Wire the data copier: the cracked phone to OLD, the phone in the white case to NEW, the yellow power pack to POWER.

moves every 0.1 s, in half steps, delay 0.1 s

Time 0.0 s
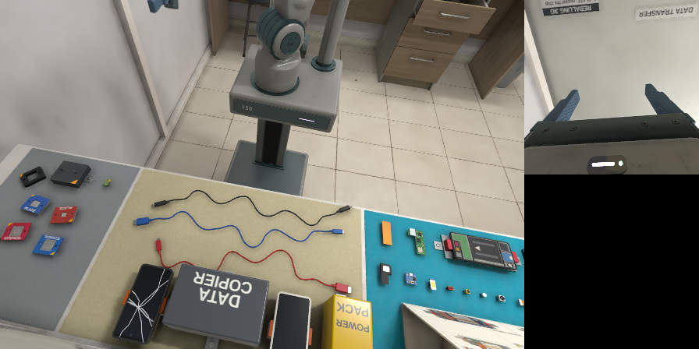C555 R444561380474509404596504474110e535517461

hold
R500502500
R500510500e500510500
R500520500e500520500
R500528500e500532500
R500536500e500538500
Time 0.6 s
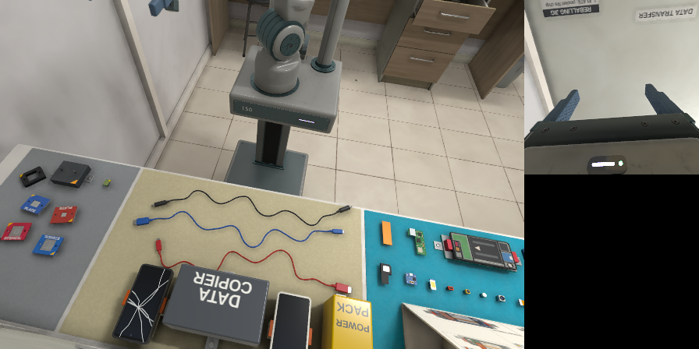C555 R444563380474509404597504474110e535520461

R500546500e499542498
R500554500e495544498
R500554500e495544498
R500548500e497544499
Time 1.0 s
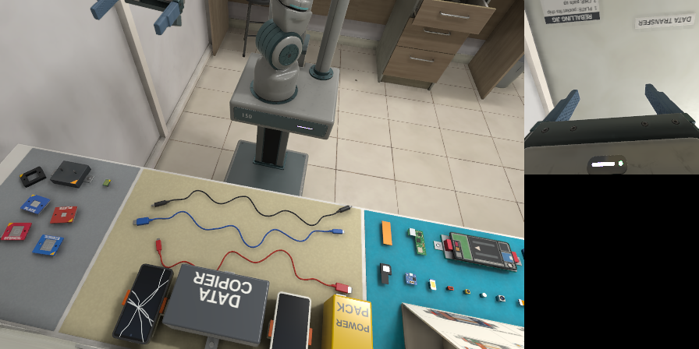C555 R444573380474509404597504474110e534529461

R500542500e500544500
R500542500e500544500
R498542501e500544500
R500544500e500544500
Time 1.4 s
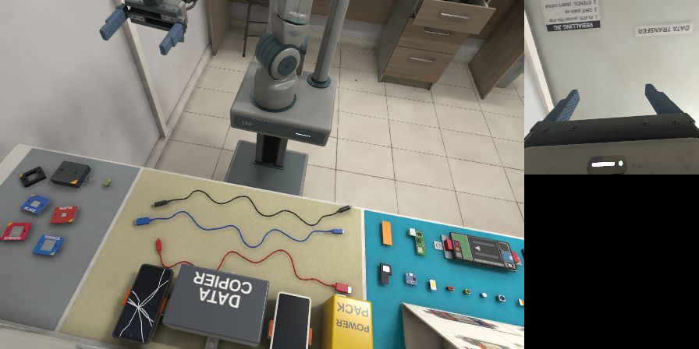C555 R444582380474508404597504474110e534538461

R500542500e501544502
R500544500e500544500
R500542500e502544499
R500544500e500544500
